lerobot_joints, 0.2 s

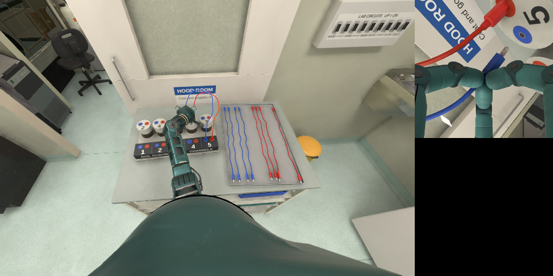R joints -10 31 68 -67 -52 -59, 748 19 1023, 83 0 -55, -21 92 -33, 4, tips 0 -9 138, 10 6 134, -8 5 138. Torso joints 765. Base. Head -8 54. Camera 102 -10 1650, 58 -8 -81, -14 -99 0
{"j1.pos": -10.5, "j2.pos": 30.6, "j3.pos": 67.8, "j4.pos": -67.1, "j5.pos": -52.0, "j6.pos": -59.4, "grip.pos": 3, "thumb_x.pos": 0.0, "thumb_y.pos": -9.4, "thumb_z.pos": 138.0, "index_x.pos": 10.1, "index_y.pos": 5.8, "index_z.pos": 133.8, "middle_x.pos": -8.4, "middle_y.pos": 4.8, "middle_z.pos": 138.4, "t1.pos": 765.2, "forward.pos": 0.0, "left.pos": 0.0, "turn_left.pos": 0.0, "pan.pos": -8.2, "tilt.pos": 54.4}

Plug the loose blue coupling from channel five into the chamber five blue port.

{"j1.pos": -10.6, "j2.pos": 31.4, "j3.pos": 65.7, "j4.pos": -66.6, "j5.pos": -53.9, "j6.pos": -57.0, "grip.pos": 0, "thumb_x.pos": 0.0, "thumb_y.pos": -3.2, "thumb_z.pos": 133.8, "index_x.pos": 10.2, "index_y.pos": 6.1, "index_z.pos": 134.0, "middle_x.pos": -0.4, "middle_y.pos": -0.2, "middle_z.pos": 132.9, "t1.pos": 765.2, "forward.pos": 0.0, "left.pos": 0.0, "turn_left.pos": 0.0, "pan.pos": -8.2, "tilt.pos": 54.4}
